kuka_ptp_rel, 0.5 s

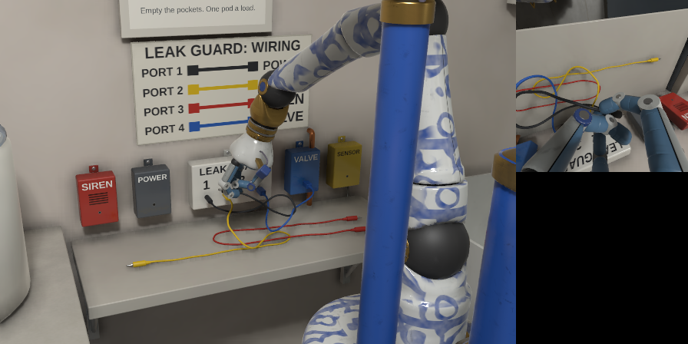R joints 2 10 26 115 11 40 -42, 456 214 129, 18 29 -94, 50 80 34, 14, tips 0 28 102, 8 0 127, -8 0 127. Torso joints 469. Camera -657 500 613, 90 -27 -35, -29 -96 1

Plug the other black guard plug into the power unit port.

PTP_REL {A1 -23.59, A2 9.46, A3 -10.07, A4 -11.73, A5 -23.81, A6 0.78, A7 58.75}
GRIP(13.1)
